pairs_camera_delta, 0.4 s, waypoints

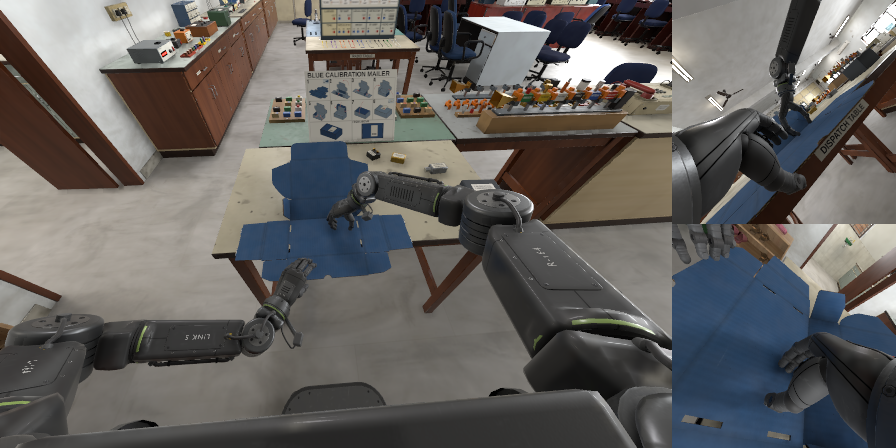R 20 10 742, 10 66 75, -98 -8 20, 38, tips 13 13 105, 18 64 105, 4 64 105, -10 66 102, -23 67 92. L -75 145 623, 30 -4 95, -30 94 14, 52, tips 13 -7 105, 18 -71 105, 3 -72 105, -11 -72 102, -23 -74 92. Base. Head -4 50. Camera 593, 0 -64 -77

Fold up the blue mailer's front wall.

R: position x=+1 y=+5 z=+6 rotation rx=+0.0 ry=+0.3 rz=-0.3 grip=+3 thumb thumb_x=+0 thumb_y=-1 thumb_z=+0 index index_x=+0 index_y=+4 index_z=+1 middle middle_x=-1 middle_y=+2 middle_z=+1 ring ring_x=+0 ring_y=+0 ring_z=+0 little little_x=+0 little_y=+1 little_z=+0 | L: position x=+0 y=+1 z=+4 rotation rx=-0.2 ry=-0.1 rz=+0.0 grip=-1 index index_x=+0 index_y=+0 index_z=+0 middle middle_x=+0 middle_y=+0 middle_z=+0 ring ring_x=+0 ring_y=+0 ring_z=+0 little little_x=+0 little_y=-1 little_z=+0 | base forward=+0 left=+0 turn_left=+0.0
